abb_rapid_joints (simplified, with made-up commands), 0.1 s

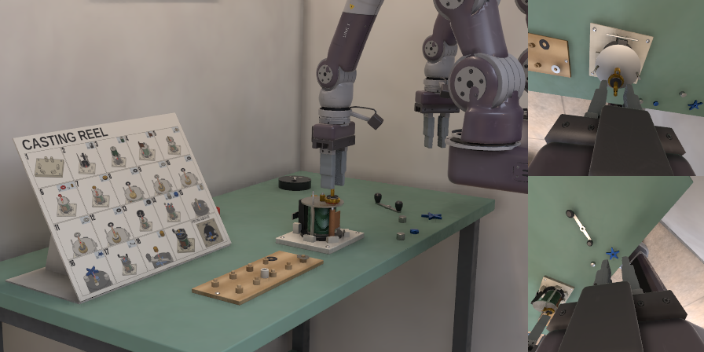R joints 11 9 25 125 1 22 33, 325 -241 1022, -1 1 -100, -71 -71 0, 23. L joints -10 18 33 105 -1 24 10, 393 131 983, 0 1 -100, 0 -100 -1, 32. Torso joints 792. Base. Camera -420 1584 1348, 55 -81 -21, -83 -56 1
T_ROB_R: MoveAbsJ [11.3,8.7,24.6,125.5,0.5,21.7,33.1], v10, fine, tool0;
T_ROB_R: g_MoveTo 22.8;
T_ROB_L: MoveAbsJ [-10.0,17.9,32.9,104.8,-0.7,24.4,10.4], v10, fine, tool0;
T_ROB_L: g_MoveTo 31.7;
Set_torso [791.8];
Set_base [0.0,0.0,0.0];

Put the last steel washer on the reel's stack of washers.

T_ROB_R: MoveAbsJ [11.2,8.6,24.6,125.5,0.5,21.6,33.2], v10, fine, tool0;
T_ROB_L: MoveAbsJ [-7.6,13.4,31.1,107.2,-0.6,28.5,8.0], v200, fine, tool0;
T_ROB_L: g_MoveTo 37.7;
Set_base [0.1,0.2,0.0];
